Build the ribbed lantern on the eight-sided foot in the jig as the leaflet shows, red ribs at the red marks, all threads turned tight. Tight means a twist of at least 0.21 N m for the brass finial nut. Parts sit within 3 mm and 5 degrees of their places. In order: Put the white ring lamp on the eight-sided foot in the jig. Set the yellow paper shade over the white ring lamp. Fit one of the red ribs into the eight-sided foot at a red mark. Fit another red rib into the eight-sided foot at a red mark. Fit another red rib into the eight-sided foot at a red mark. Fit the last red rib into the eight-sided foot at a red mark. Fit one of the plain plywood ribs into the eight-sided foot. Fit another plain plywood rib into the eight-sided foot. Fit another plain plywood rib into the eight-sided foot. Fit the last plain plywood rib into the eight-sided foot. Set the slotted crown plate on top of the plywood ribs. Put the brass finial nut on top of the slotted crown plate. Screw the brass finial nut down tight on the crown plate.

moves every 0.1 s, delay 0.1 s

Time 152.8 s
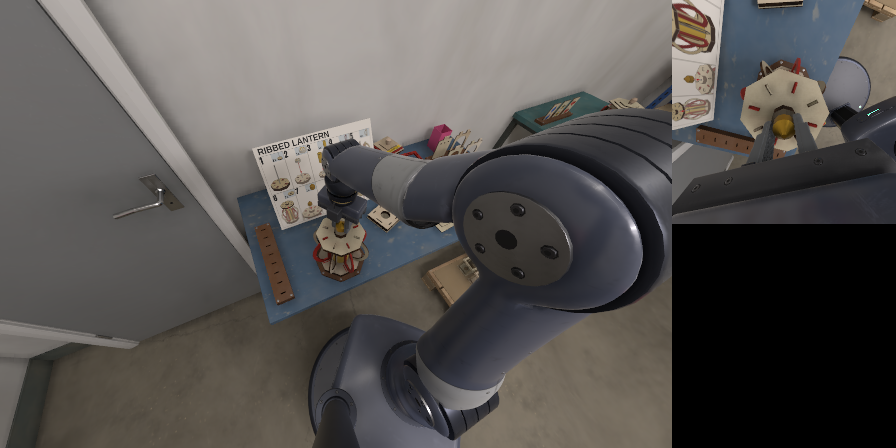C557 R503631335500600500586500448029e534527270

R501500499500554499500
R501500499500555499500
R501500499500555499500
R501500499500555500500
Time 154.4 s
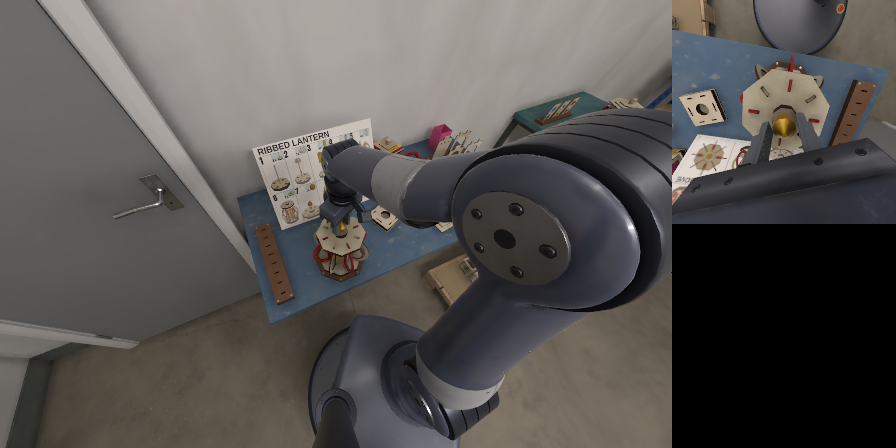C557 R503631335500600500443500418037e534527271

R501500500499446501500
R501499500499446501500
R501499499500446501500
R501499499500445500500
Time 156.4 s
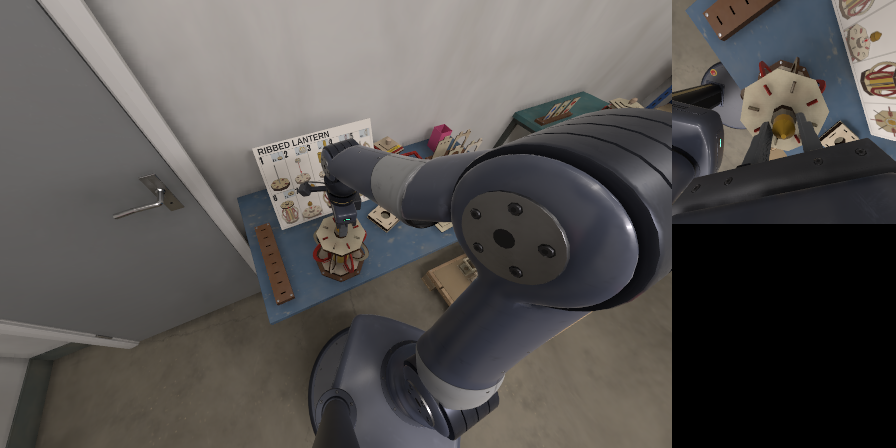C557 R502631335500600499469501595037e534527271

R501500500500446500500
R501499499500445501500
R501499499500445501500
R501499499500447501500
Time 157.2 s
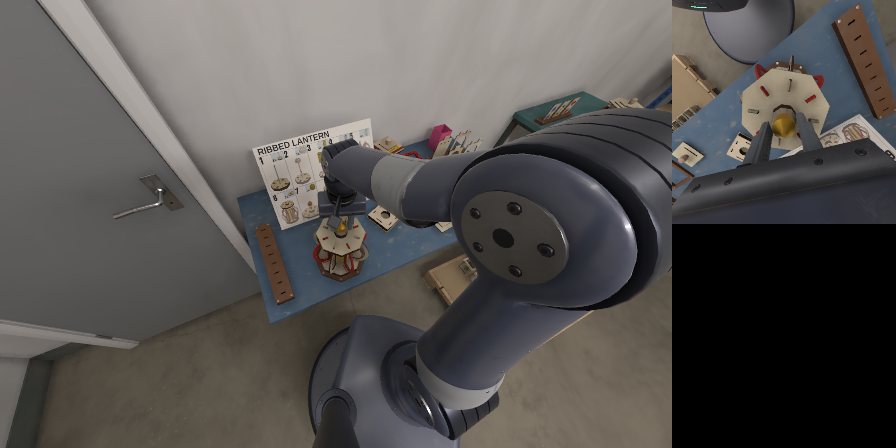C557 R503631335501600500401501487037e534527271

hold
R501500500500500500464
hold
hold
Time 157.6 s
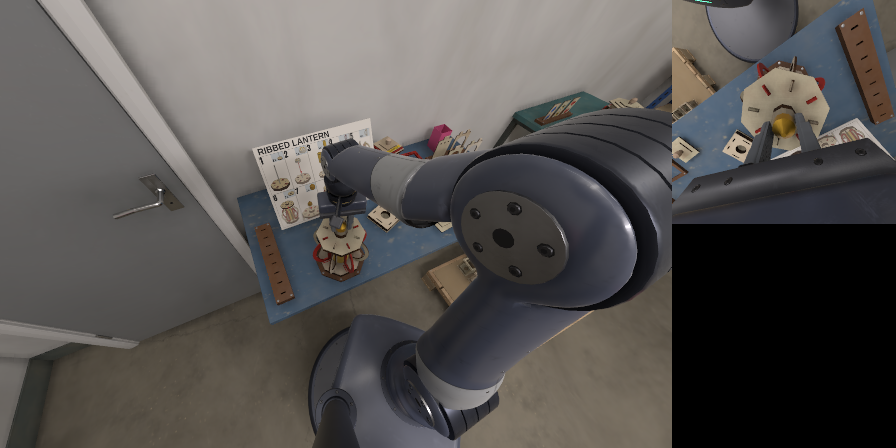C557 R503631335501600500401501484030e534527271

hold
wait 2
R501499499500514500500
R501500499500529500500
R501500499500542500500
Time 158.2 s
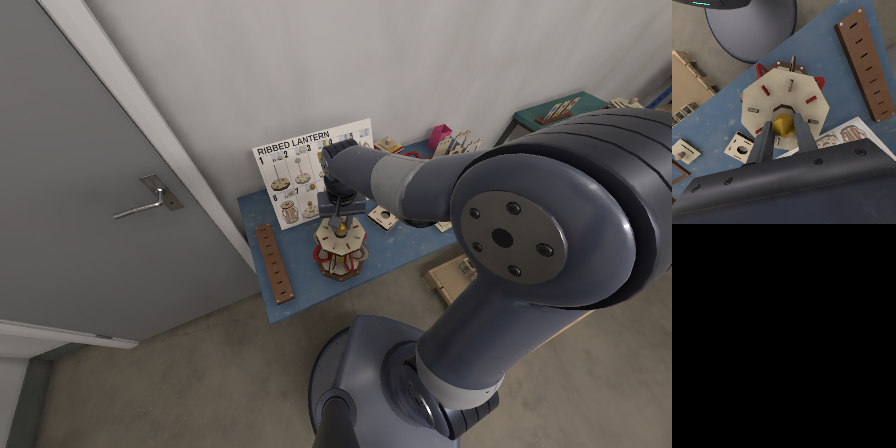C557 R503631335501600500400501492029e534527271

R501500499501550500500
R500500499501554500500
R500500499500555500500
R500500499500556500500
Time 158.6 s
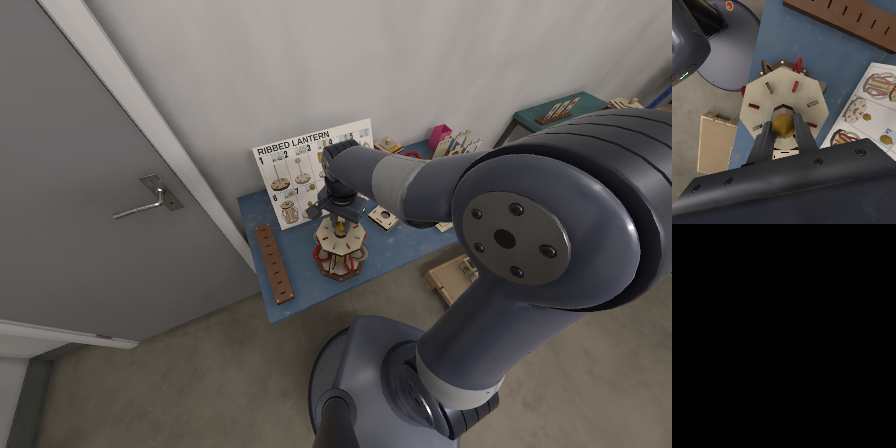C557 R503631335500600500418500558029e534527271

R501500499500555499500
R500500499500555499500
R500500500500555499500
R501500500500555500500
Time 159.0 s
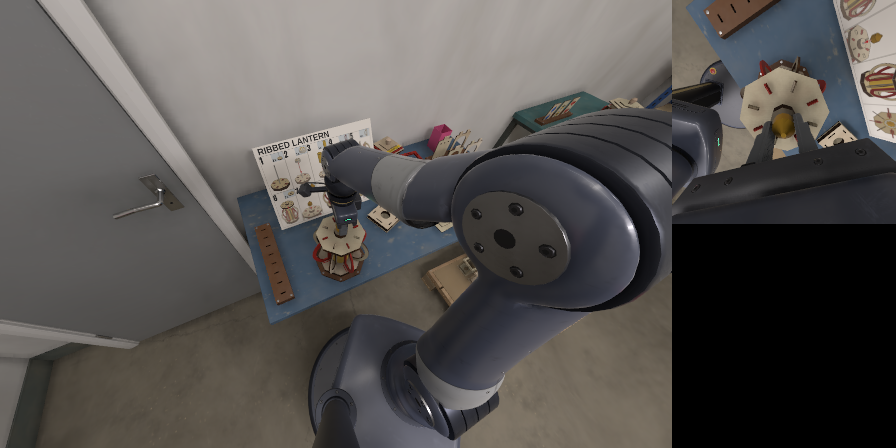C557 R503631335500600500487500599029e534527271

R501500500500555500500
R501500500501555499500
R500500500500554499500
R500500500500554500500
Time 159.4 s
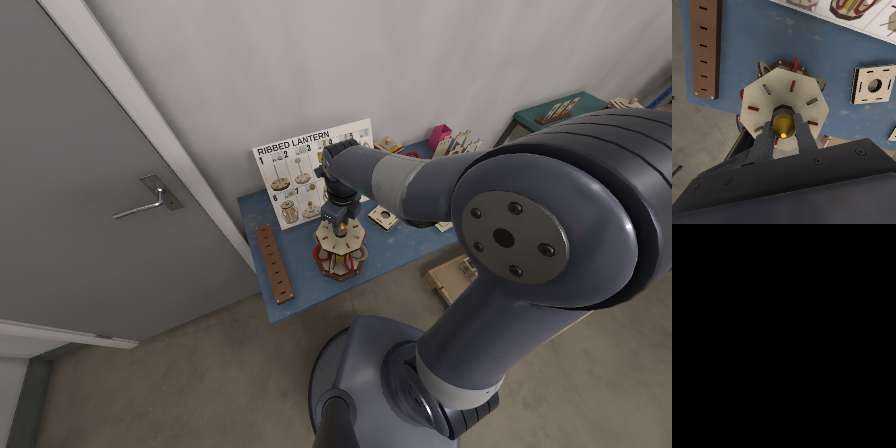C557 R503631335500600500556500583029e534527271

R501500500501555500500
R501500499501555499500
R501500500500555499500
R501500500500554499500
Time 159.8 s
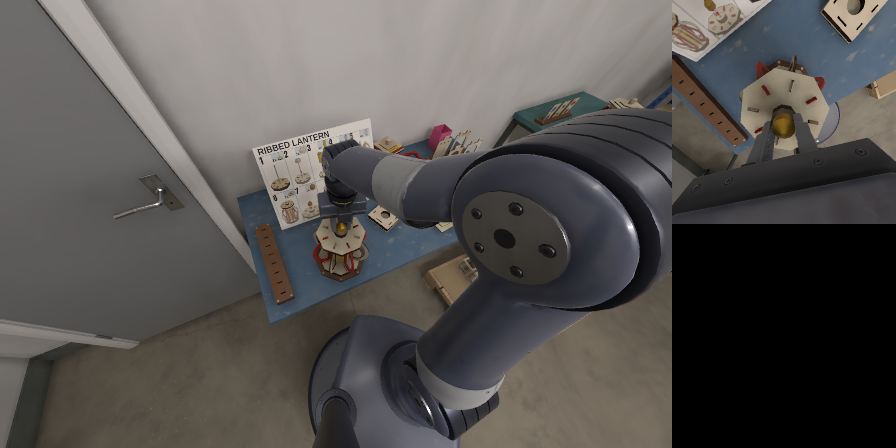C557 R503631335500600500600500506029e534527271

R501500500500554499500
R501500499500555499500
R501500499500555499500
R501500499500555499500
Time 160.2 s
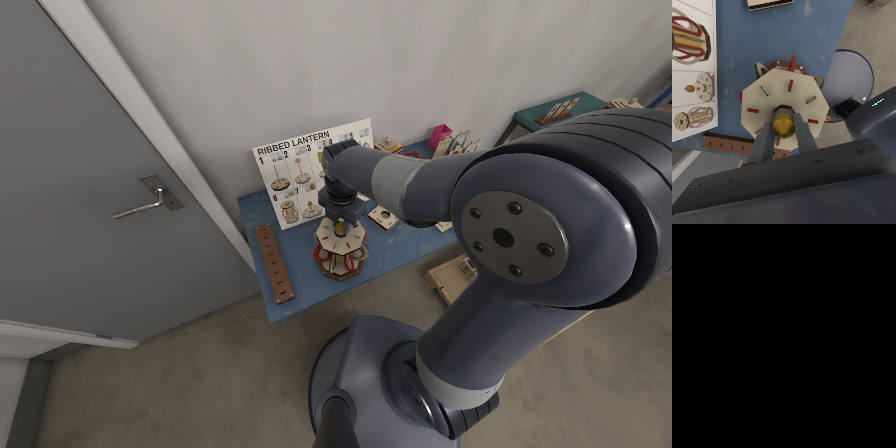C557 R502631335500600500573500432029e534527271

R501500500500555499500
R501500499500556499500
R501500499500556499500
R501500499500555499500
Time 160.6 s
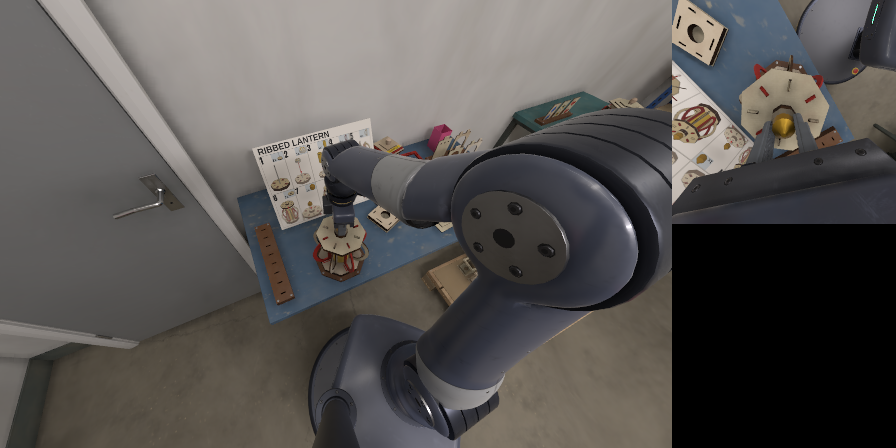C557 R502631335500600500500500400029e534527271

R501500499500553499500
R501500499500543500500
R501500499500532500510
R501500499500517500508
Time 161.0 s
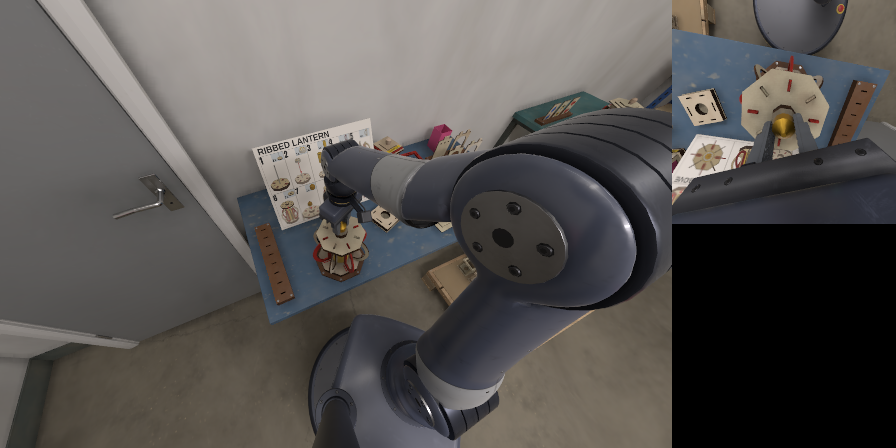C557 R502631335500600500432500427029e534527271

hold
hold
R501499500500498500500
R501499500500487500500
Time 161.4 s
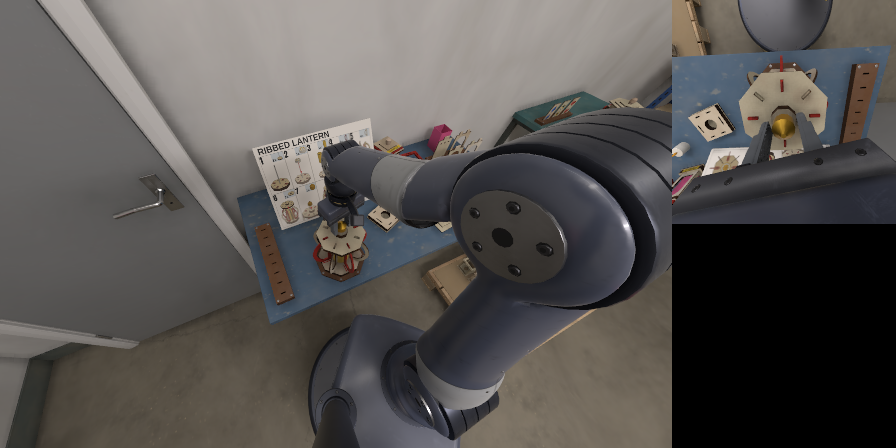C557 R503631335500600500422500438037e534527271

R501499499500473500500
R501499499500459500500
R501499499500449501500
R501499500500446501500
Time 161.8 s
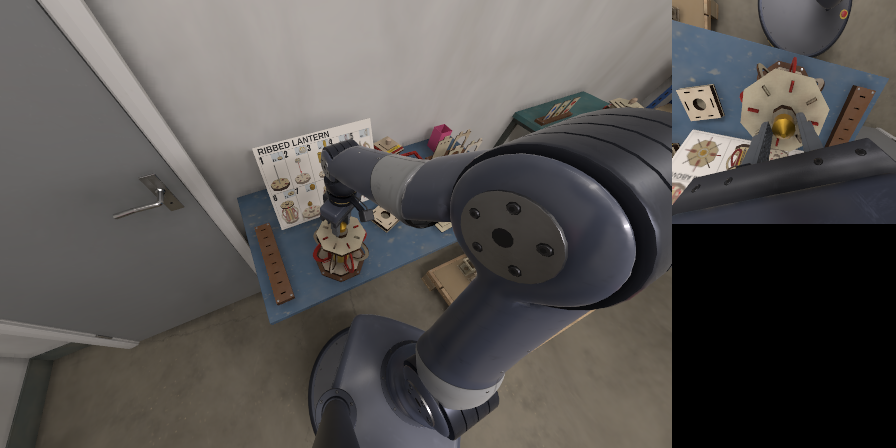C557 R503631335501600500450500413037e534527271

R501499500500445500500
R500500499500446500500
R500500499499446501500
R501500499499445501500
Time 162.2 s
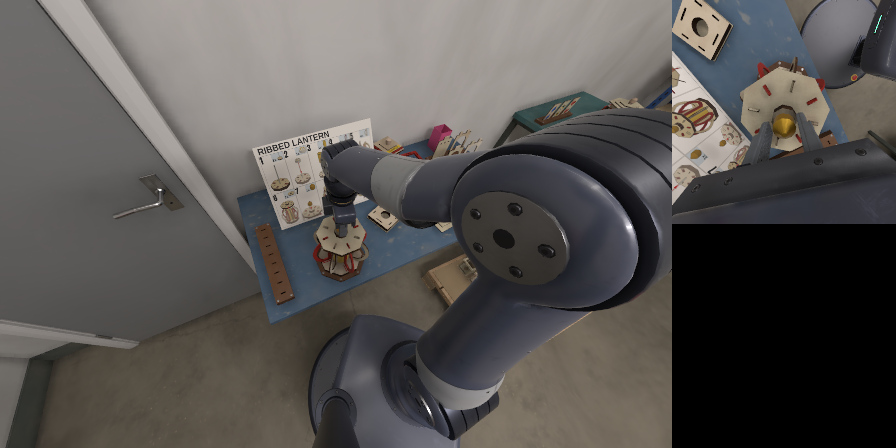C557 R502631335501600500527500404037e534527271

R501499500500446500500
R501499499500445500500
R501499499500445501500
R501500499500446501500
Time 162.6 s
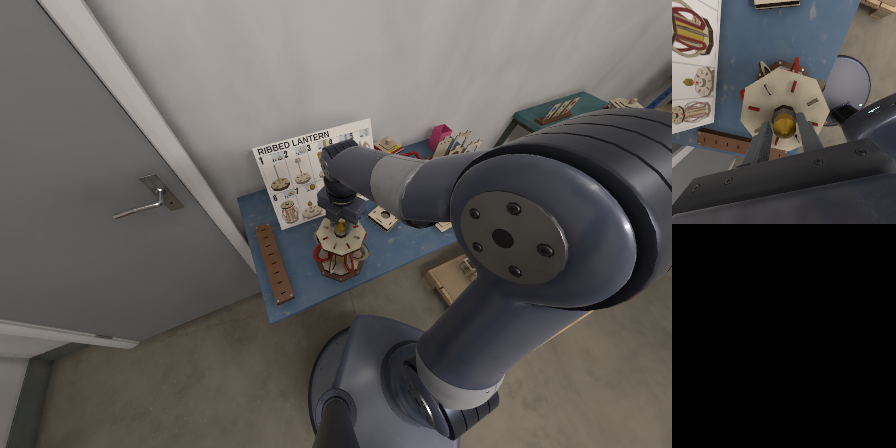C557 R502631335501600500589499455037e534527271

R501500500500445500500
R501499500499444500500
R501499499499445500500
R501500499500446501500
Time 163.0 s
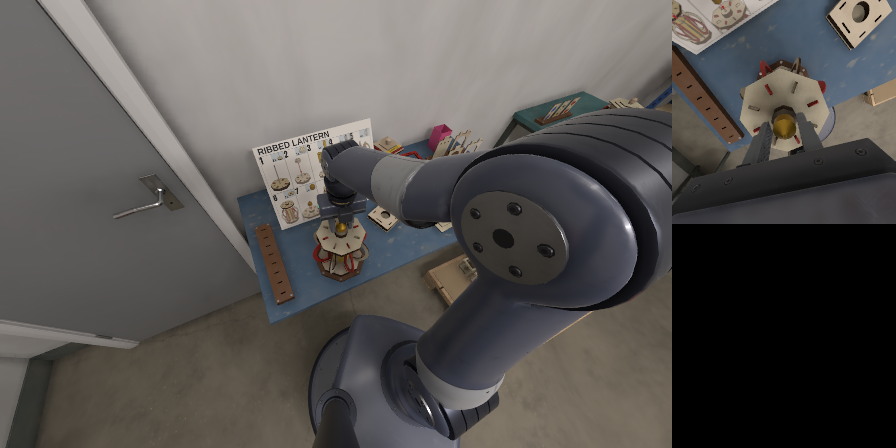C557 R503631335501600500597499524037e534527271

R501500499500446501500
R501499500500445500500
R501499500500445500500
R501500499500446500500
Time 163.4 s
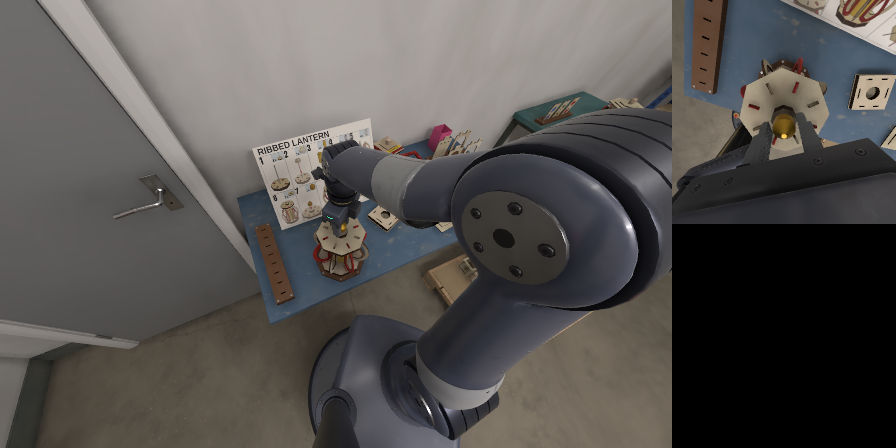C557 R503631335500600500539500592037e534527271

R501500499500445501500
R500499499499445501500
R501499500500445500500
R501500500500446500500
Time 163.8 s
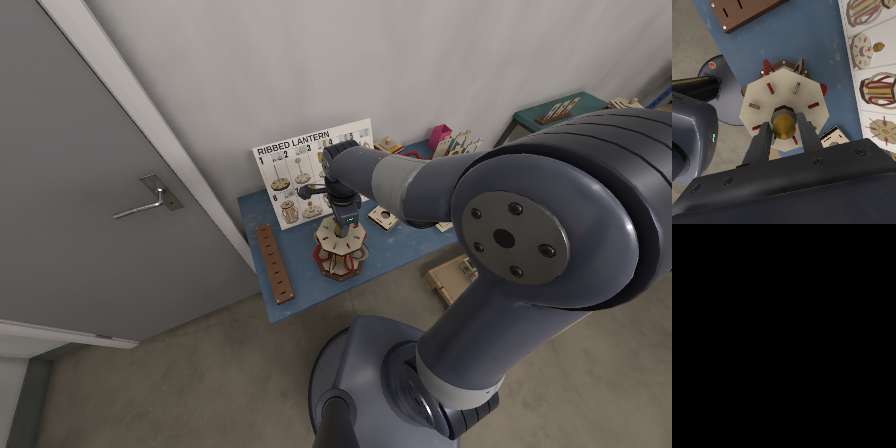C557 R502631335500600500460500591037e534527271

R501499499500446500500
R501499499500445501500
R501499499500447501500
R501500499500457500500
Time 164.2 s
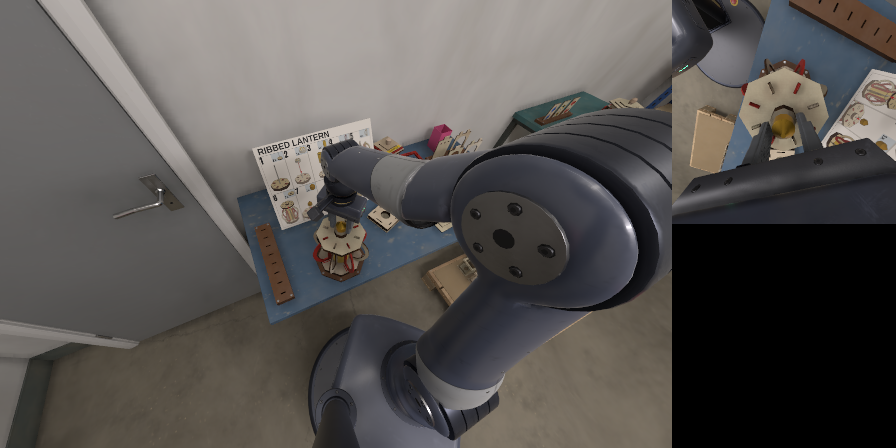C557 R503631335500600500406500534037e534527271

R501500499500468500500
R501500500500483500500
R501499500
R500499499500499500500
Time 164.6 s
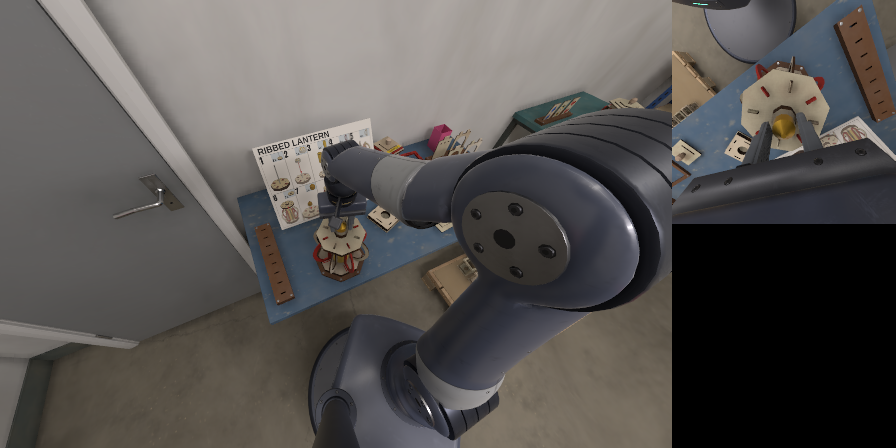C557 R503631335500600500401500487037e534527271

R500499499500500500463
hold
hold
hold
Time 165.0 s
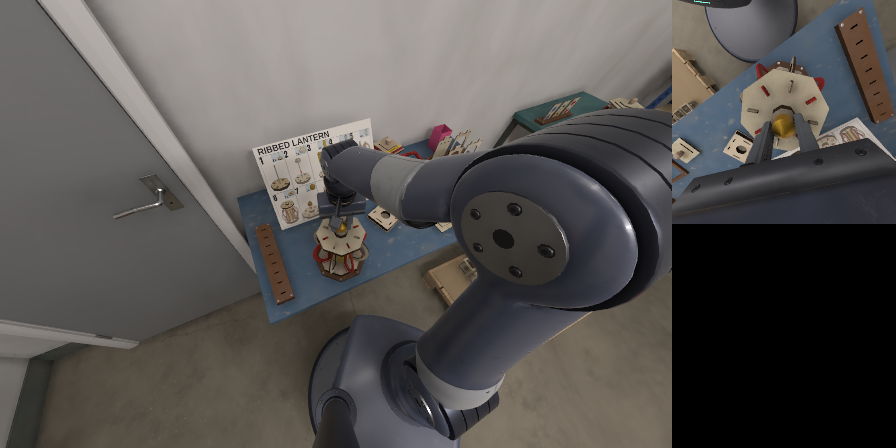C557 R502631335501600500401501485031e534527271

hold
hold
R501500500500513500500
R501500500500529500500
R501500499500542500500
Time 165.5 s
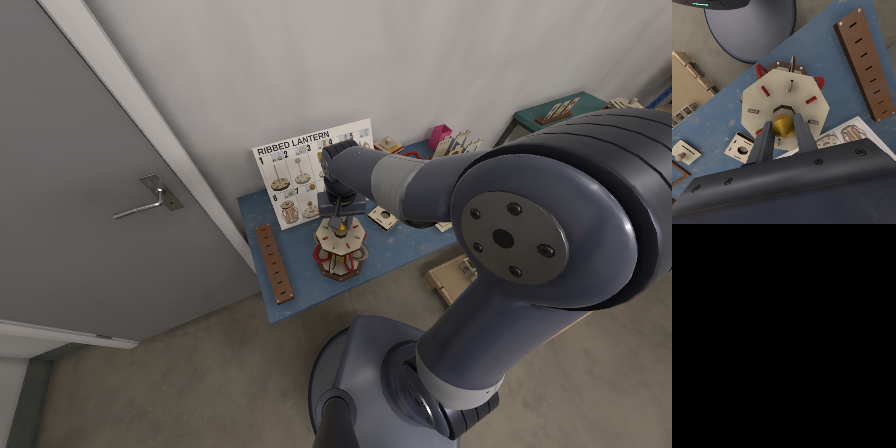C557 R503631335500600500400500492029e534527271

R501500499500550500500
R501500500500554499500
R500500500500555499500
R501500499500555499500
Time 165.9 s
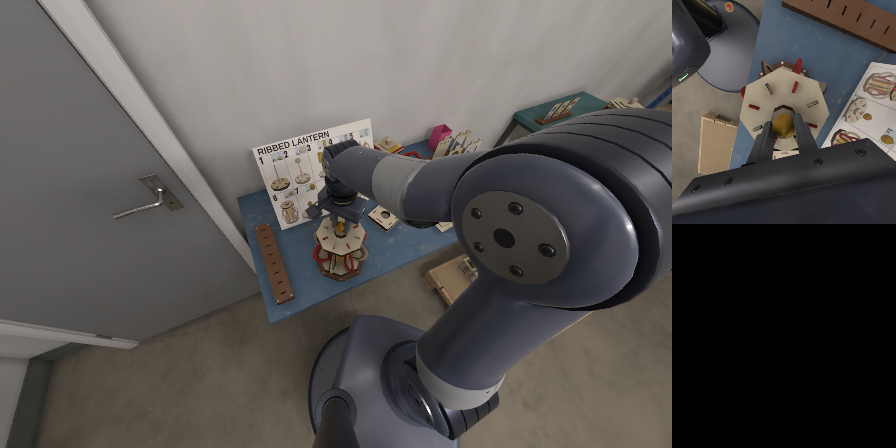C557 R503631335500600500413500550029e534527271

R501500499500554499500
R501500499500555499500
R501500500500555499500
R501500500500555499500
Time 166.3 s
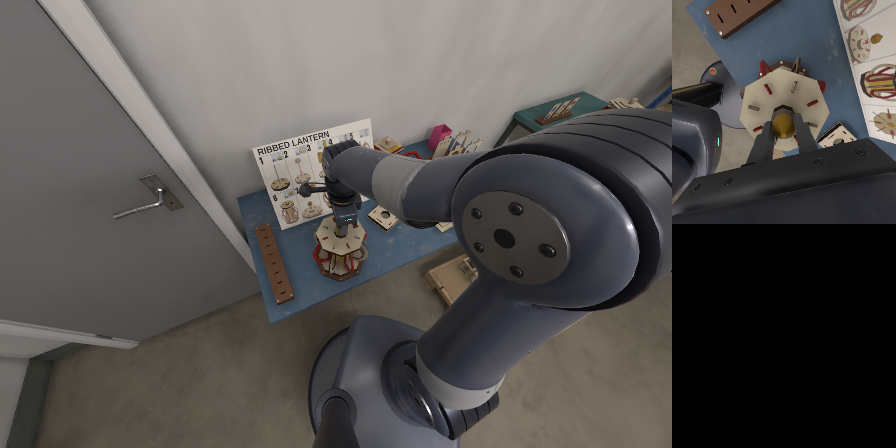C557 R503631335500600500487500599029e534527271

R500500500500553500500
R500500500500540500500
R501500500500526500500
R501500500500519500500
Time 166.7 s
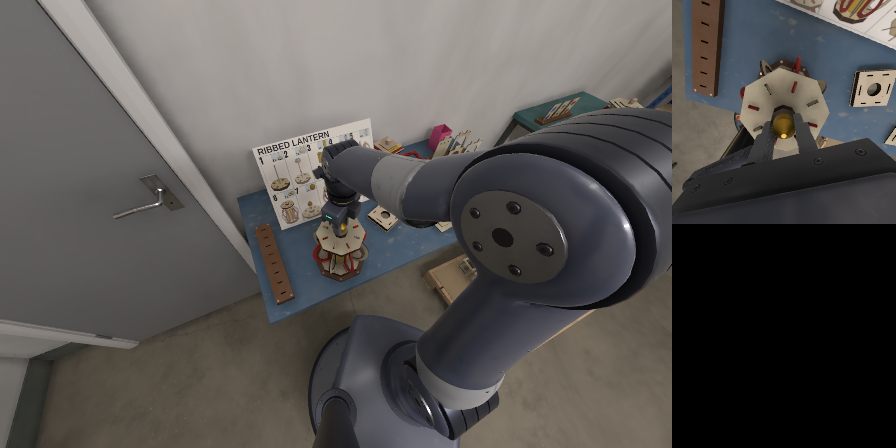C557 R503631335500600500556500583029e534527271

R501500499501518500500
R501500500501518499500
R501500500500521499500
R501500500500533499500
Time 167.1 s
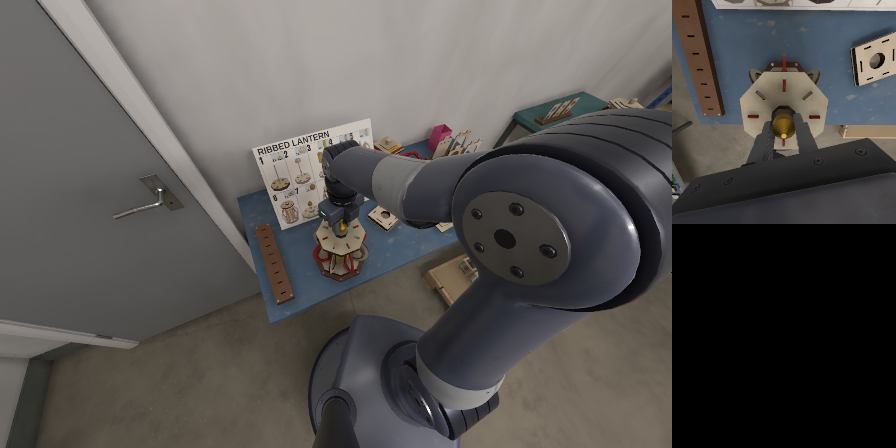C557 R503631335500600500577500563029e534527271

R501500500500546500500
R501500500500553499500
R501500500501554499500
R501500499501556499500
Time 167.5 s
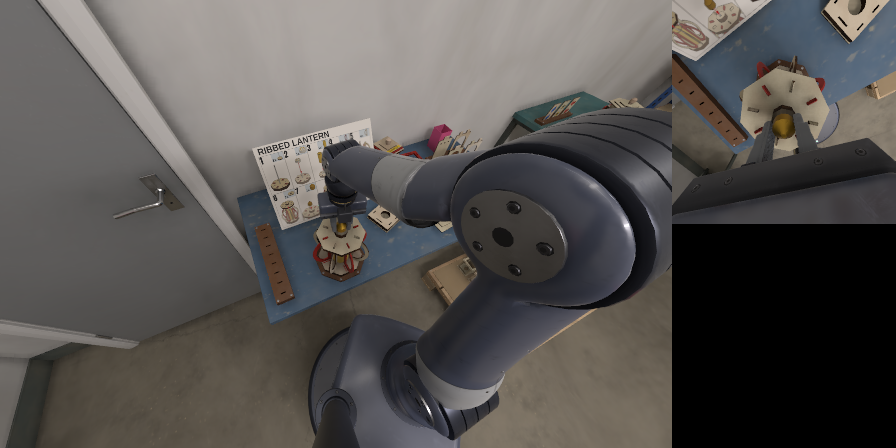C557 R503631335500600500599500517029e534527271

R501500499500555499500
R500500499500554499500
R501500499500555499500
R501500499500555499500
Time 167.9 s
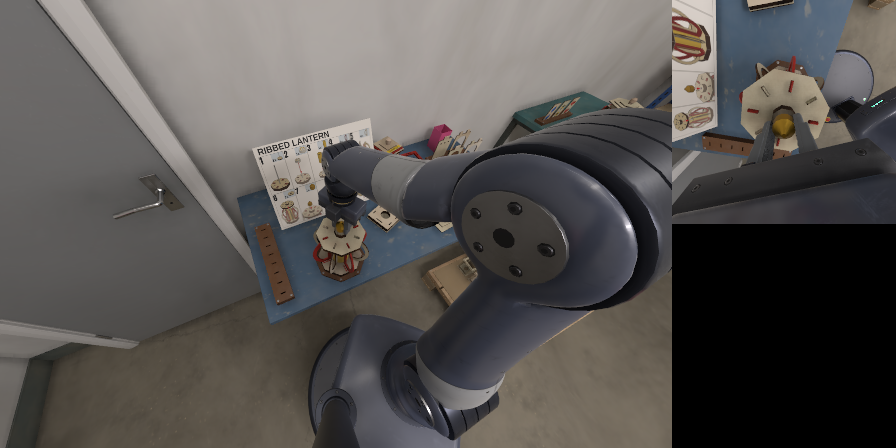C557 R502631335500600500573500432029e534527271

R501500500500555499500
R501500500500555499500
R501500500500555500500
R501500499500555500500
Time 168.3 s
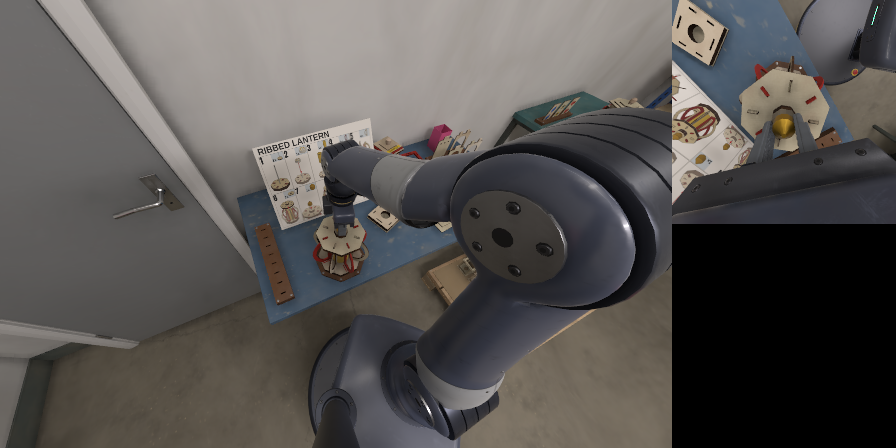C557 R503631335500600500501500400029e534527271

R501500500500553499500
R501500500500544499500
R501500500500531500510
R501500499501517500508
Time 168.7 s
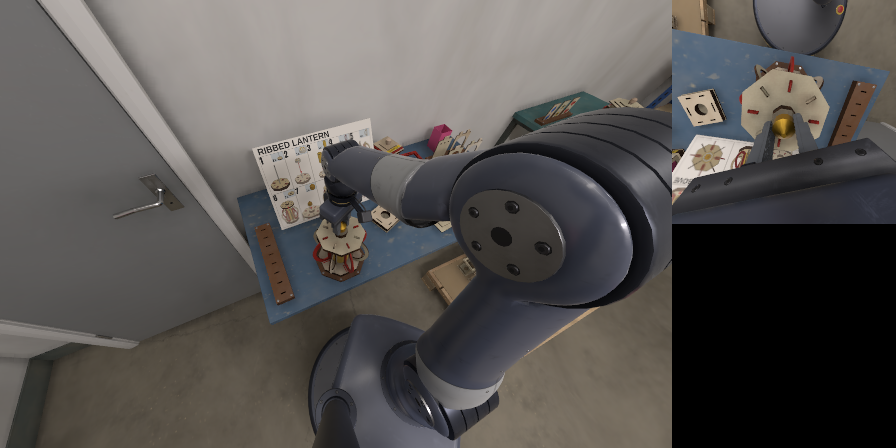C557 R503631335500600499432500427029e534527271

hold
hold
R500499500500497500500
R500499500500486500500
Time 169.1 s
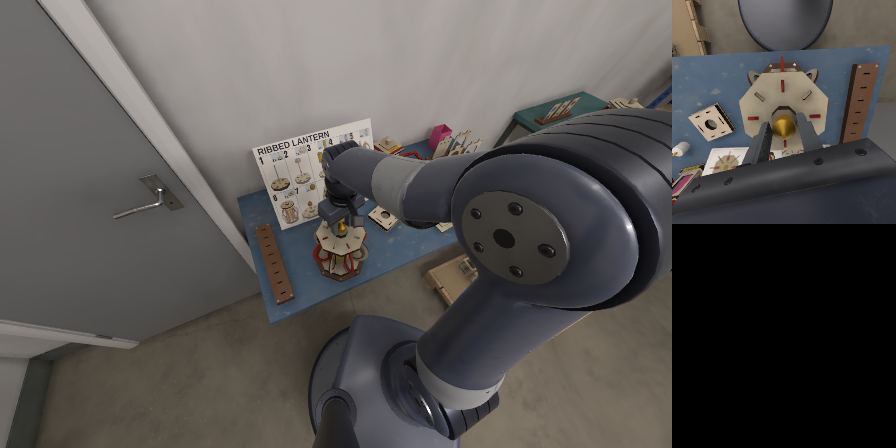C557 R503631335500600500422500438037e534527271

R501499500500473500500
R501499499500459500500
R501499499499450500500
R501500499499446500500
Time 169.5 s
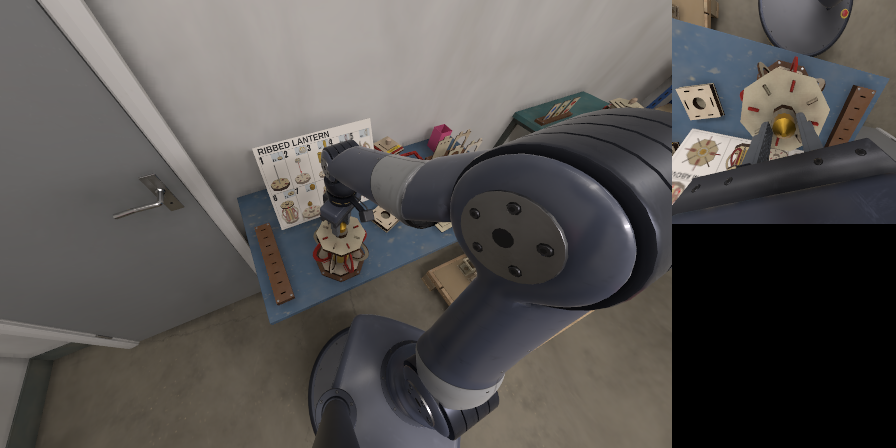C557 R503631335500600500442500418037e534527271

R501500500500445501500
R501500499500446501500
R501499499500445501500
R501499499500444500500
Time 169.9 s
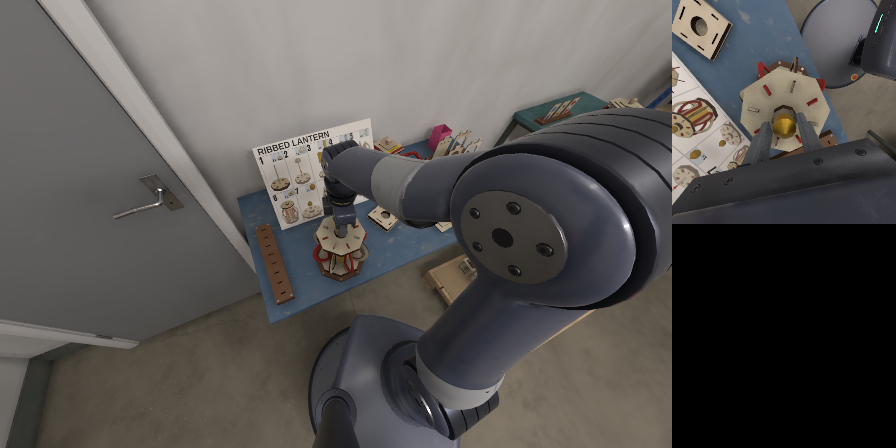C557 R503631335500600500528500404037e534527271

R501499500500445500500
R501500499499446500500
R501500499499446500500
R501499500500445501500
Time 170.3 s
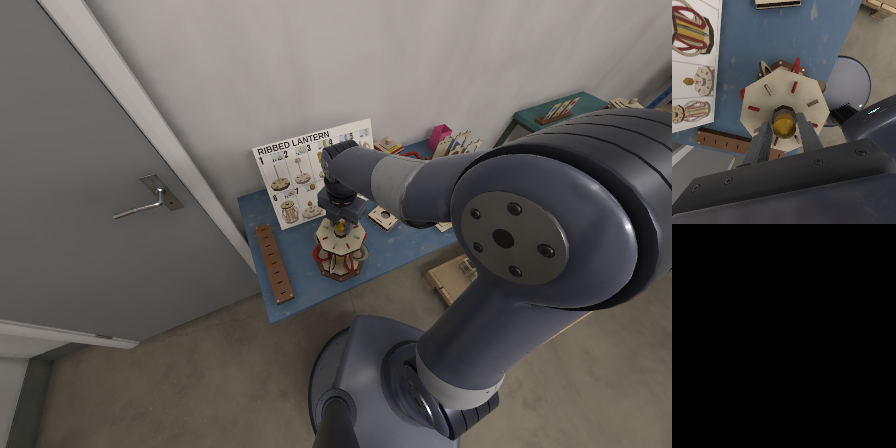C557 R503631335500600500585500447037e534527271

R501499500500445501500
R501500499500445500500
R501500499500445500500
R501499499499445500500
